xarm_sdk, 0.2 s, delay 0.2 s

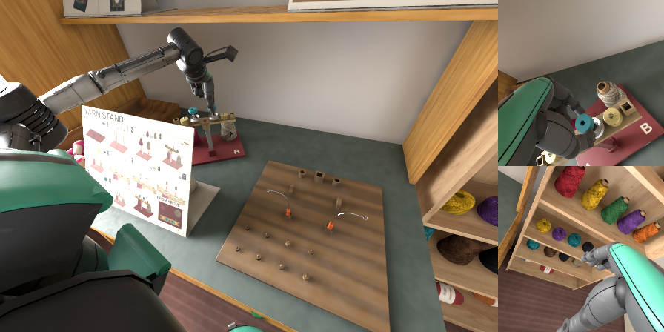R 352 -371 435, 0 0 -100, 100 0 0, 96, tips 15 -12 123, 21 106 124, 4 106 125, -13 107 122, -28 104 102. L 517 538 218, 2 0 -100, -74 -67 -1, 14, tips 17 -27 124, 15 -68 125, 7 -45 70, -10 -42 61, -22 -41 56. Base. Head 37 38. Camera 111 52 510, 56 48 -68, 60 -79 -6
right.set_servo_cartesian([352.3, -370.9, 435.5, -179.9, -0.3, 89.9])
right.set_gripper_position(850)
right.move_thumb(14.9, -12.1, 123.0)
right.move_index(21.1, 105.7, 124.2)
right.move_middle(4.0, 106.4, 125.3)
right.move_ring(-12.5, 106.7, 121.6)
right.move_little(-28.1, 104.4, 102.2)
left.set_servo_cartesian([516.7, 537.7, 218.4, -179.4, -0.8, -47.6])
left.set_gripper_position(122)
left.move_thumb(16.5, -27.4, 124.1)
left.move_index(15.1, -67.5, 125.4)
left.move_middle(6.5, -44.8, 70.1)
left.move_ring(-9.9, -42.5, 61.3)
left.move_little(-21.7, -41.0, 55.7)
base.move(0.0, 0.0, 0.0)
head.move(37.4, 38.3)

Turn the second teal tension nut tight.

right.set_servo_cartesian([352.2, -370.9, 435.5, -179.9, -0.3, 89.9])
right.move_thumb(14.9, -12.0, 123.1)
right.move_index(21.1, 105.6, 124.2)
right.move_ring(-12.6, 106.7, 121.6)
left.set_servo_cartesian([516.7, 537.7, 218.5, -179.4, -0.8, -47.6])
left.set_gripper_position(0)
left.move_thumb(13.6, -41.0, 120.9)
left.move_index(18.0, -52.3, 121.9)
left.move_middle(6.5, -44.8, 70.3)
left.move_little(-21.0, -41.1, 55.0)
base.move(0.0, 0.1, 0.0)
